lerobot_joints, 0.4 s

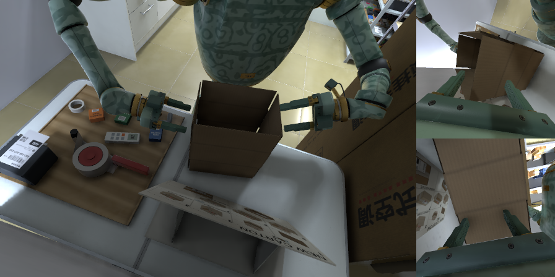R joints 69 89 -107 111 -7 56 25, 353 -276 203, 30 94 -18, -95 31 0, 76. L joints 56 34 -53 102 131 -82 55, 427 15 254, -26 -83 -48, 14 46 -87, 89. Torso joints 290. Base. Camera 771 -352 723, -53 21 -82, 20 97 12
{"right_j1.pos": 69.4, "right_j2.pos": 88.9, "right_j3.pos": -107.4, "right_j4.pos": 111.3, "right_j5.pos": -6.7, "right_j6.pos": 56.5, "right_j7.pos": 24.6, "right_grip.pos": 69, "left_j1.pos": 56.5, "left_j2.pos": 33.9, "left_j3.pos": -52.9, "left_j4.pos": 102.3, "left_j5.pos": 131.0, "left_j6.pos": -81.7, "left_j7.pos": 55.5, "left_grip.pos": 81, "t1.pos": 289.7, "forward.pos": 0.0, "left.pos": 0.0, "turn_left.pos": 0.0}

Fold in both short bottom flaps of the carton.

{"right_j1.pos": 70.3, "right_j2.pos": 94.5, "right_j3.pos": -105.1, "right_j4.pos": 117.4, "right_j5.pos": -9.6, "right_j6.pos": 55.1, "right_j7.pos": 29.5, "right_grip.pos": 73, "left_j1.pos": 83.3, "left_j2.pos": 25.0, "left_j3.pos": -72.3, "left_j4.pos": 108.1, "left_j5.pos": 121.0, "left_j6.pos": -94.5, "left_j7.pos": 90.9, "left_grip.pos": 91, "t1.pos": 289.6, "forward.pos": -0.1, "left.pos": 0.1, "turn_left.pos": 0.0}
